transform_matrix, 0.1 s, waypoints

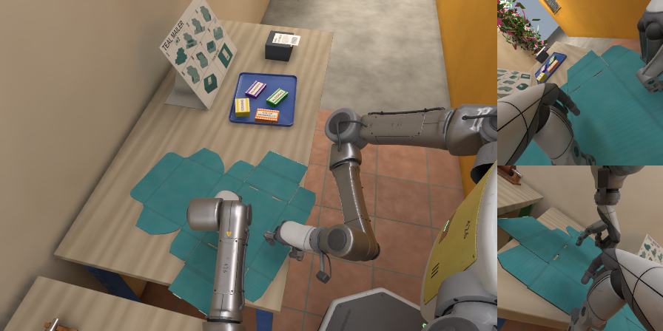R 449 45 34, 23 -1 -97, 97 0 23, 28, tips 15 20 122, 17 82 123, 7 47 80, -11 43 71. L 620 46 52, 10 2 -99, -14 99 0, 49, tips 11 -6 134, 16 -96 135, 7 -47 80, -11 -43 72. Base. Camera 283 445 957, 34 -52 -78, -86 -52 -3
right matrix: 0.001 0.974 0.225 0.449 1.000 0.001 -0.006 0.045 -0.006 0.225 -0.974 0.034; gripper: 0.028; thumb: 0.015 0.020 0.122; index: 0.017 0.082 0.123; middle: 0.007 0.047 0.080; ring: -0.011 0.043 0.071
left matrix: -0.984 -0.143 0.103 0.620 -0.142 0.990 0.020 0.046 -0.105 0.005 -0.995 0.052; gripper: 0.049; thumb: 0.011 -0.006 0.134; index: 0.016 -0.096 0.135; middle: 0.007 -0.047 0.080; ring: -0.011 -0.043 0.072
base: 0.000 0.000 0.000

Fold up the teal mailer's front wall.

right matrix: -0.011 0.973 0.229 0.449 1.000 0.011 0.001 0.045 -0.002 0.229 -0.973 0.034; gripper: 0.029; thumb: 0.014 0.020 0.123; index: 0.016 0.082 0.123
left matrix: -0.984 -0.143 0.102 0.620 -0.142 0.990 0.020 0.046 -0.104 0.005 -0.995 0.030; thumb: 0.011 -0.006 0.133; ring: -0.010 -0.043 0.072
